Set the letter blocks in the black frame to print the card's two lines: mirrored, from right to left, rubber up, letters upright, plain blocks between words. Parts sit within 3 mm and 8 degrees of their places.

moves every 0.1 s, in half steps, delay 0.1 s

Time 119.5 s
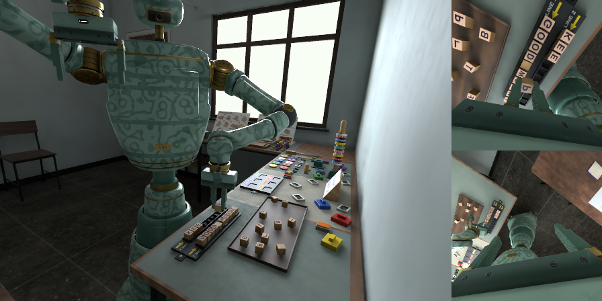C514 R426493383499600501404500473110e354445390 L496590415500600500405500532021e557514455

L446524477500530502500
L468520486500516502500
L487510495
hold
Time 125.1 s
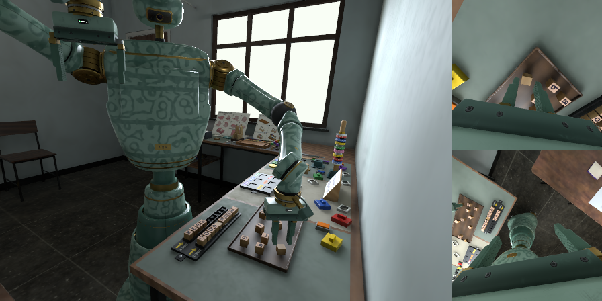C514 R426493383500600501404500473110e354445390 L545599385500600500400500497031e555513451

L500512500
hold
L500500502
L500500502500500500482
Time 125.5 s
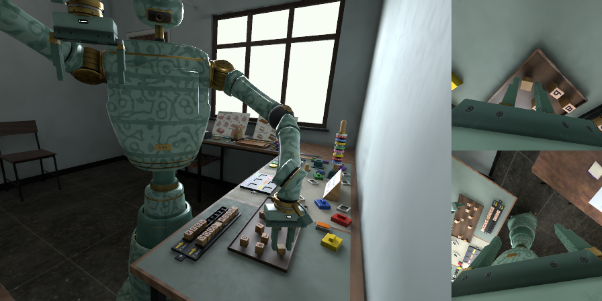C514 R426493383500600501404500473110e354445390 L545603385500600500400500497031e553515450

hold
hold
hold
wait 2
L500466500
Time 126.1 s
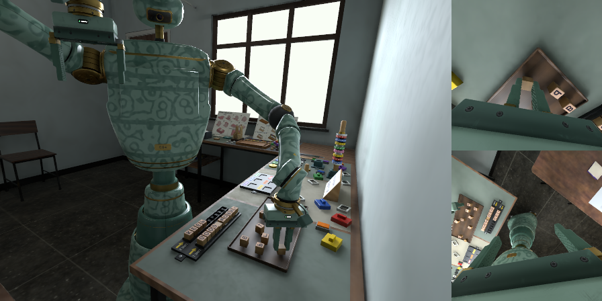C514 R426493383500600501404500473110e354445390 L545603385500600500400500497021e553515450

L495436503
L474434514500506500500
L449450527502512500500
L426466538502518500500
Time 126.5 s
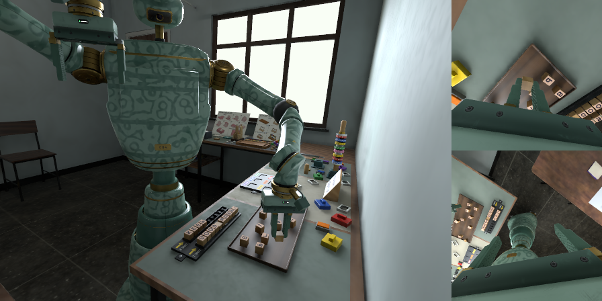C514 R426493383500600501404500473110e354445390 L542592387500600500400500500021e558510453

L410478548500524500500e511490512
L403488552500528502500e505496505
L401492552502528502500
L401498552502528502500
